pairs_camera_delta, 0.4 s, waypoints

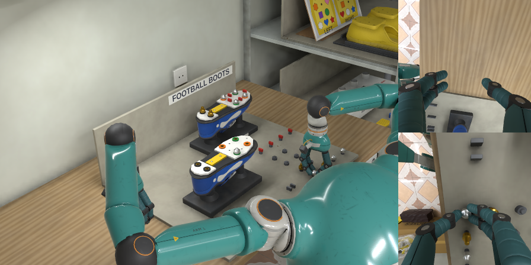R 376 124 1820, 6 86 51, -75 -30 59, 9, tips 0 -13 145, 12 12 147, -12 14 147. L -172 214 1441, 6 86 51, -81 -25 52, 62, tips 0 40 145, 12 -39 146, -12 -39 147. Base. Camera 1076, -5 -86 -50

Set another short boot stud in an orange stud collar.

R: position x=+0 y=-2 z=-1 rotation rx=+0.0 ry=+0.1 rz=+0.0 grip=-9 thumb thumb_x=+0 thumb_y=+7 thumb_z=-3 index index_x=+0 index_y=-5 index_z=-2 middle middle_x=+0 middle_y=-6 middle_z=-2 | L: grip=+1 thumb thumb_x=+0 thumb_y=+0 thumb_z=+0 index index_x=+0 index_y=+0 index_z=+0 middle middle_x=+0 middle_y=+0 middle_z=+0 | base forward=+0 left=+0 turn_left=+0.0
